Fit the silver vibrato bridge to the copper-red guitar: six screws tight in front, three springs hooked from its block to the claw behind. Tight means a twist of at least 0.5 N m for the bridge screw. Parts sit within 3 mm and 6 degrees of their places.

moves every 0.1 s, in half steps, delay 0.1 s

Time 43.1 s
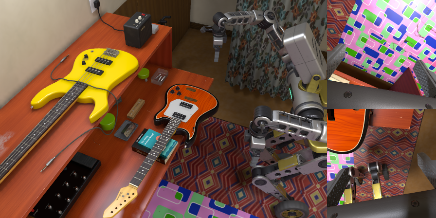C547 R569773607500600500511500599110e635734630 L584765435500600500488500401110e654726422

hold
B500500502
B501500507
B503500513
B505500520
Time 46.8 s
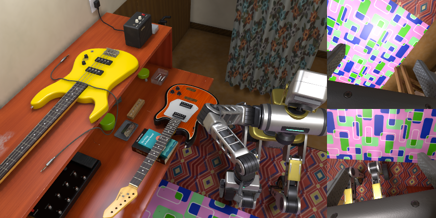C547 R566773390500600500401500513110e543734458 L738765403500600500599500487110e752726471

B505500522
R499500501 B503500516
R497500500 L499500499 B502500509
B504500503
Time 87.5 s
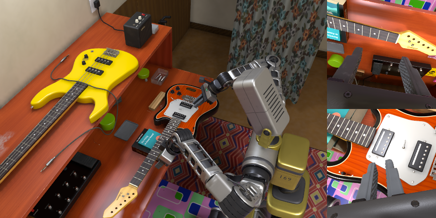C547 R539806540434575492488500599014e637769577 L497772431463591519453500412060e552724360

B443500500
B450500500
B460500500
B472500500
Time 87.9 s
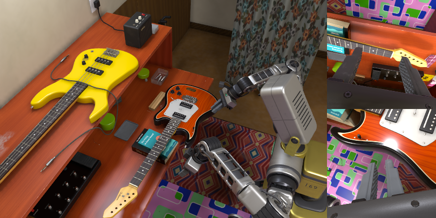C547 R561806530434574492488500599014e660769567 L519772421463591519453500412060e574724350

B487500500
B500500496
B508500487
B512500475
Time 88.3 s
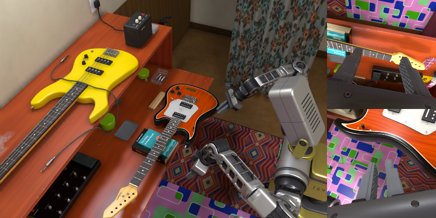C547 R566806529434574493489500599014e667769564 L523772421463591520452500412060e581724347

R501500501 B516499463
B520499452
L500500503 B524499443
R501500501 L500500503 B528499436
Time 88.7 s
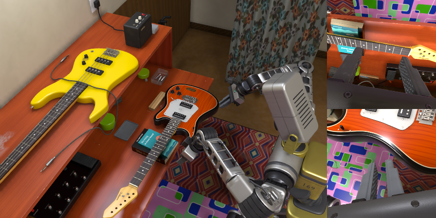C547 R571806542433574501501500600014e675769564 L515772439466591524442500419060e566724357

B531498430
L499500501500502500500 B533497426
B533497424
B533498423
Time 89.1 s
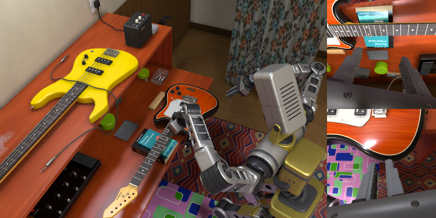C547 R584806562435574515523500597014e690769561 L507772474472591531425500434060e540723382

B533498425
B532498428
B529498434
B526498441
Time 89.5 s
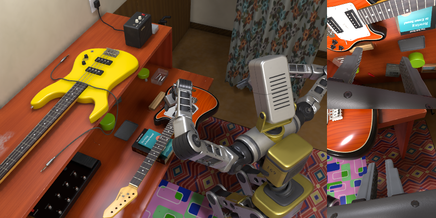C547 R602806579440574530544500590014e705769554 L507772511480591537412500452060e518724415

L501500499 B522499449
B518499459
R499500499 B513500470
B508500482
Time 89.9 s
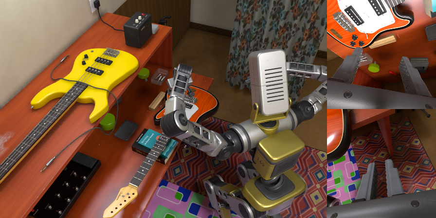C547 R615806588445574538557500582014e714769548 L511772534485591539406500465060e507724440

R497500500 L498500496 B504500494
B505500509
B511500525
R497500500 L497500500500498500500 B519501540
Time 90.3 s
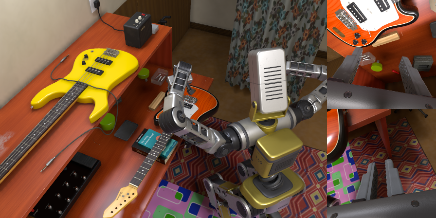C547 R614806590445574538557500582014e714769548 L510772536485591539406500465060e505724444

B525501553
R497500500 B529502562
B532502567
L499500499 B533502569
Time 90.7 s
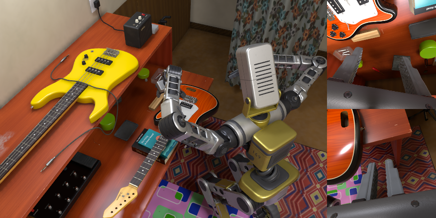C547 R592806598440574530544500590014e696769572 L497772529479591537413500452060e506724437

B531502566
B527502559
L500500500 B522501548
L501500501 B516500534
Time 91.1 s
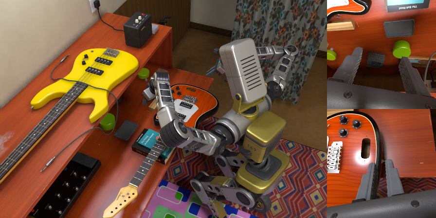C547 R559806603436575517526500597014e666769598 L480772517473591532424500435060e507724428

B508500518
R503500500
L501498501
R501500501
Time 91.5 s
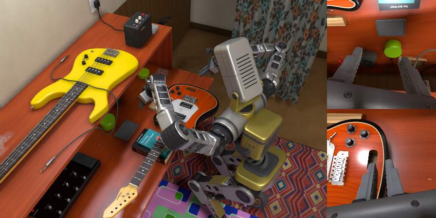C547 R548806603435575513519500598014e655769606 L475772512471591530428500430060e508724425

hold
hold
hold
R485510484492512500540 L492494517506510517496e487512496
R467522467482522502540 L483488536513518533500e486516495
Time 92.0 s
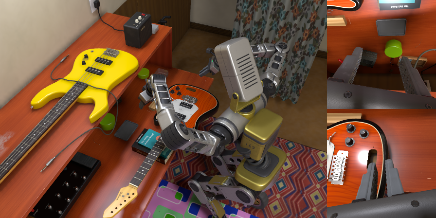C547 R549806603435574513519500598014e656769605 L475772512471591530428500430060e508724426

R454528455476528502533 L476486546516524545500
R450526454473534503500 L475480553518530552500
R446520456470536503500 L477478552515532557500
R443516461469534501500 L478478545514532559500
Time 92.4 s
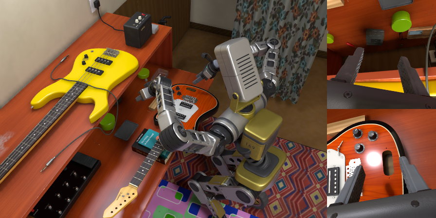C547 R540811595436576514539516591056e643764610 L470768522451574546420482443056e506725425

R439506471467534500500 L480478536511534559500
R435496479469532498500e417476502 L480482525510536558500
R433484487469530496500 L483486506509540555500
R432474494469530496500 L485490489511542551500
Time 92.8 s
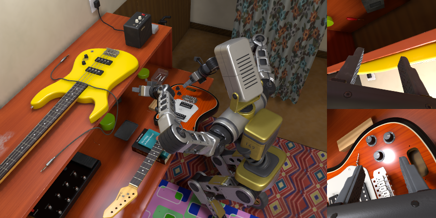C547 R528813588440579512558533574056e624759612 L466764529439549563421454459056e505728423

R439474501473526494500 L492494476509538541500e481598426
R448478506476522494500 L497500468508532529500e499590431
R451478509477520492500 L501502466508530524500
R454482506480520492500 L503506467508530521500
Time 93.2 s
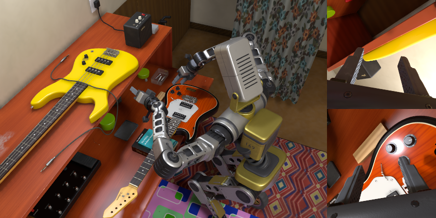C547 R514808587445584506573544552056e610756610 L464763526448524582431431477056e501747408

R460490502481518494500 L506508467509528517500
R466494501481516494500 L507508466511526515500
R468498503483518492500 L508510464509526517500
R460508499480522492500 L514518461512534525500e529504480
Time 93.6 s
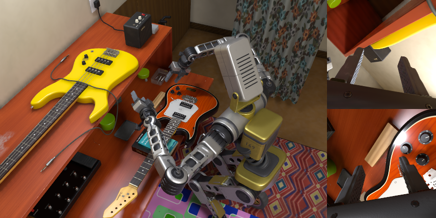C547 R504805589452587499583546531056e600756608 L465764518467510594439422487056e507756398

R456518492474528490500 L525526461516544533500e516512485
R453530486473532488500 L533532473516548542500
R457538482473534488500 L539536493513546548500
R459548476473534488500 L542536514513544550500
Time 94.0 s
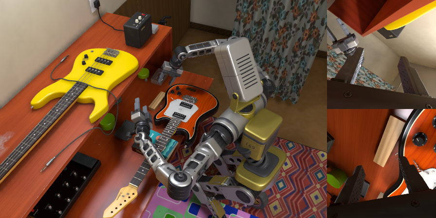C547 R495808587458590492590542505056e589759604 L470769511496495600458410494056e510759395

R463554472474534490500 L544534526512542552500
R463560469474534490500 L543534539512540552500
R466562469474534490500 L543534545512540552500
R469558469476530491500 L536532544510536545500
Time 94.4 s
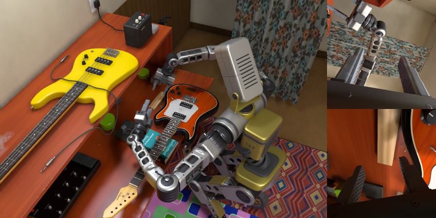C547 R486820581463591484591532474056e578766599 L480776516531491595494400493056e498774401

R475550471480526492500e468530479 L530524538510530536500
R484530482488516495500e480514484 L519514523507518522500
R494510495496504499500 L506506508
hold
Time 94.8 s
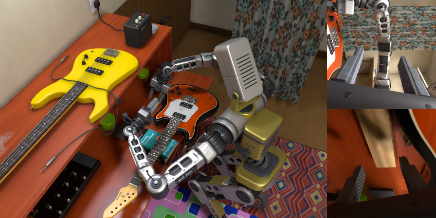C547 R481831575465591477586521453056e571772594 L486782524553496585518403484056e489791413

R501500501 L500500500
hold
hold
R499506499498500496500
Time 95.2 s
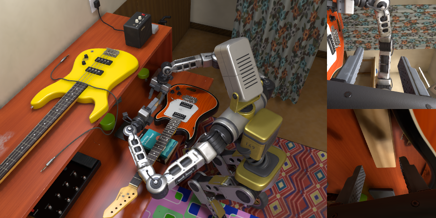C547 R481831575465591476586521453056e571772594 L486782524553497585519403484056e489791413

R497512497495502490500
R497518494494502483500
R495520493492500482500
R495522493492500485500
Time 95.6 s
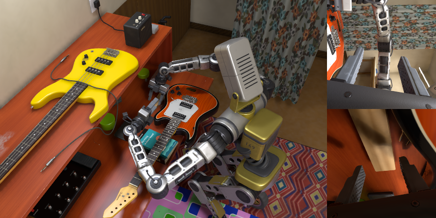C547 R480833574473593473587511452056e568774591 L486782524553497585519403484056e489791413

R497520494494500489500
R497516494495500490500
R497514494497500492500
R497514494
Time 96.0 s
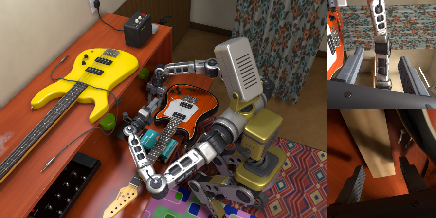C547 R480837573481593469587501451056e562778584 L486782524553497585519403484056e489791413

R498512496
R499508499
R499504499
hold
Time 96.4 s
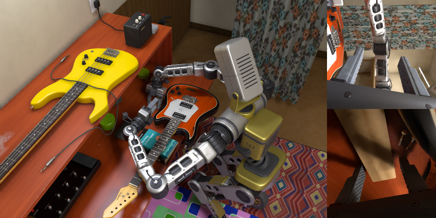C547 R479840572482593469587500451056e560780582 L486782524553497585519403484056e489791413

hold
R500502500500500500460
R500502500500500500460
R500502500500500500461
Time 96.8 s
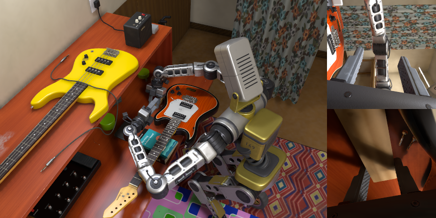C547 R479840572482593469587500451039e560780581 L486782524553497585519403484056e489791413

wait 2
R500500500
R497494500
R496486499500500503500
R493474499503500506500
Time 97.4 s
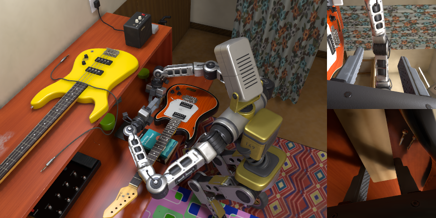C547 R479840572482593469587500451039e560780581 L486782524553497585519403484056e489791413

R492462500506500511500
R487448499509500519500
R487438499514500529500
R491432498519500539500
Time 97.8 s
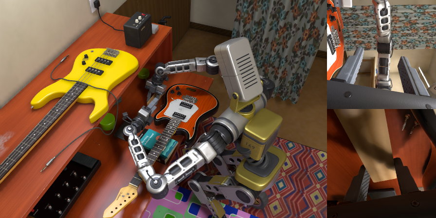C547 R476830572471592474587514452039e563775586 L486782524553496585519403484056e489791413

R498432493517498543500
R510438477510482542500
R522448461504464539500e558484543
R528454452502456540500e557506541
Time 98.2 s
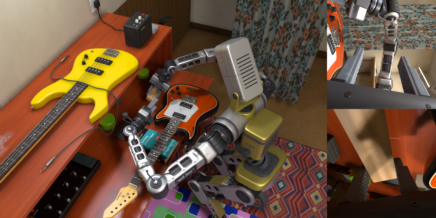C547 R477816569445581479581545462039e575765597 L486782524553496585519403484056e489791413

R532458448499452540500e550526538
R530460449500454538500e542534531
R529462453502460537500
R531462452502460540500
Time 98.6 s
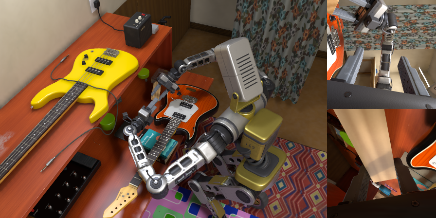C547 R483808559435565461574566486039e587769605 L486782524553496585519403484056e489791413

R532460451502460545500
R531458452503464547500
R531460455503468547500
R532460453503470549500
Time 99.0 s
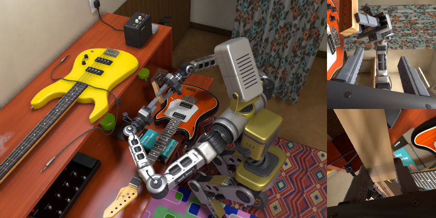C547 R491798547431541441546588508039e594779609 L486782524553496585519403484056e489791413

R533458452504472555500
R536454449504474558500
R536456452502478557500
R530464462502484548500
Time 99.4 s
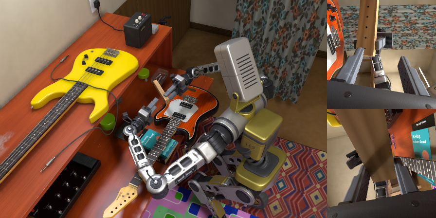C547 R499788537432514428504599516039e598795609 L486782524553497585519403484056e489791413

R520474472501488534500
R512486484501494520500
hold
hold
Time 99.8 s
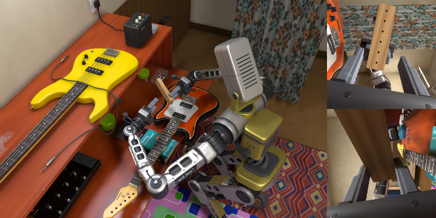C547 R503784532436501423482597516039e599806605 L486782524553497585519403484056e489791413

hold
L512500519
L524500539
L532500554
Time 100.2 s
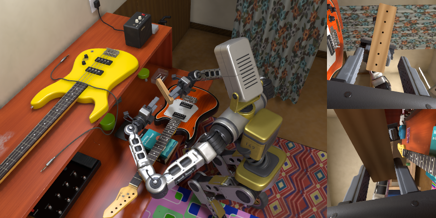C547 R503784532436500423482597516039e599807605 L488782527553496585519403484056e489792414

L534498558
L529498548
L521498533500500500500
L517500523
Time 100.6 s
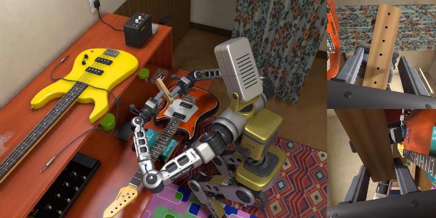C547 R503784532436500423482597516039e599806605 L494782538553496585518403484056e485797422

L512500519
L509500514
L507498510
L505500507
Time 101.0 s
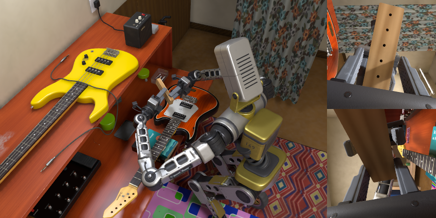C547 R503784532436500423482597516039e599806605 L497782541553496585518403484056e484798426

hold
hold
L500500500
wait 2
L500500500500500500460
L500500500500500500460
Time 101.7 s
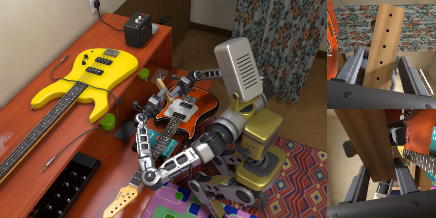C547 R503784532436500423482597516039e599806605 L497782542553496585519403484056e483799427

L500500500500500500460
L500500500500500500490
L500500500500500500490
L500500500500500500490
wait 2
R500498500500500500519
hold
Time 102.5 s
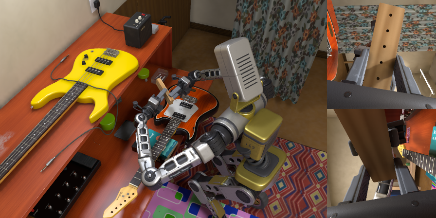C547 R503784532436500423482597516039e599806605 L497782542553496585518403484039e483799427

R500500500
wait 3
R501500501
R504500504
R506500508
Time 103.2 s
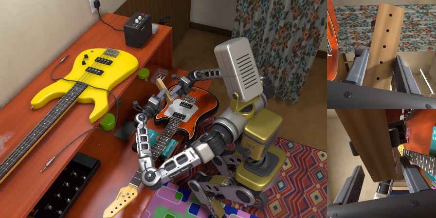C547 R503784532436500423482597516058e599806605 L497782542553497585519403484039e483799427

R509500511
R512500514 L498500496
R516500518 L495500490
R518500519 L488510481499502507500
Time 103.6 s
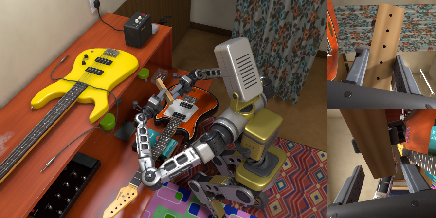C547 R505784535436500423482597516058e602807605 L497782542553497585519403484039e483798426

R518500519 L482532470495502520500
R518500522 L479554461492504536500
R522502529 L476574459489508550500
R524506536506504500500e539490511 L474580466490510558500
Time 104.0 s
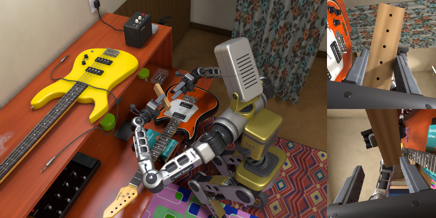C547 R508784539436500423482597516058e607808606 L494788536554507584532406487039e485796421

R525512544514508499500 L475570477493512561500
R525514547518512501500 L476552494495510561500
R526518548518512501500 L475536512500508557500
R525518550520512499500 L474522531501506555500e483496530
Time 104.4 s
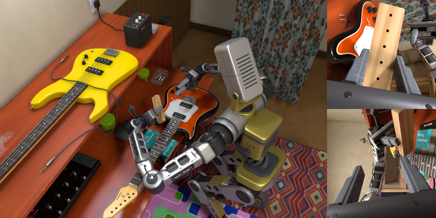C547 R514786548431507428483595525058e617805609 L488803531550536578569429488039e485794420

R525518550520512499500 L472514548502506559500
R525518550520512499500 L469510566503506562500
R525518550520512499500 L464516578498508561500
R526518551521510498500 L459530580493510561500
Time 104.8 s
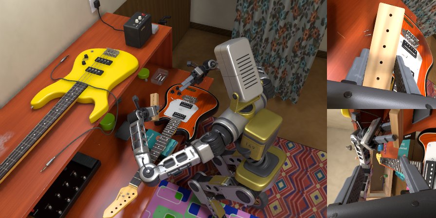C547 R519789558426516435485591539058e628801610 L483807538537553577591461484039e480794430

R526518551521510498500 L458550575484514559500
R528518550521510498500 L457566564478516553500
R528518550521510498500 L460576550475518545500
R523516546518510498500e539474496 L459576539475520534500
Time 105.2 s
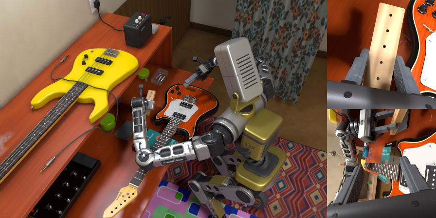C547 R525794570421528446491583555058e638797610 L473817557514573567596506474039e476794451

R519514539515508498500 L457572532474518522500
R520512540515506498500 L456558527479512508500
R523516546520508496500 L457538523486506492500
R525518550521510495500 L461524519491500483500
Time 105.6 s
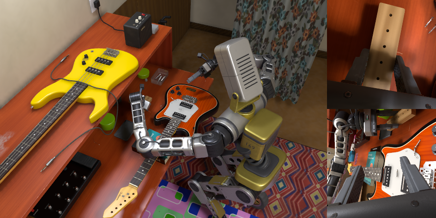C547 R530797580418535455496575566058e646792609 L463832564508586551590516459039e477794467

R528516550521508495500 L468520514494498483500
R526516548520508496500 L481518509494500486500
R522514542517506496500 L489512506497500492500
R515510528511504497500 L494508503498500496500
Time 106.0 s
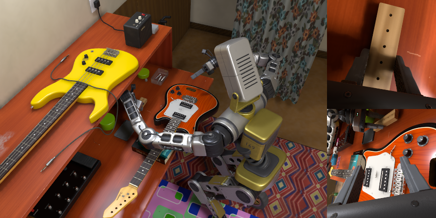C547 R536801591417544467503564577058e653788607 L457837567519587545591502458039e479794478

hold
hold
hold
hold
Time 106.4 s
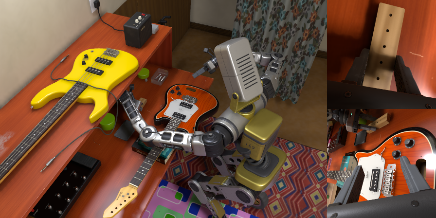C547 R537802594417547471505560580058e655787606 L456838568521587544591500458039e480794480

L500502500
L500504500
L500504500
L500504500
L500504500
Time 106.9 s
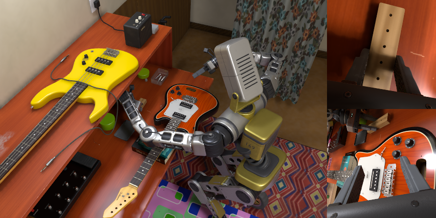C547 R537802594417547471505560580058e655787606 L456839568520587544591500458039e480794480

L500504500
L500504500
hold
hold
hold
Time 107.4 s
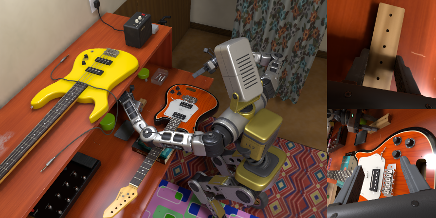C547 R537802594417547471505560580058e655787606 L456840568520587544591500458039e480794480

L500500500500498500514
hold
hold
hold
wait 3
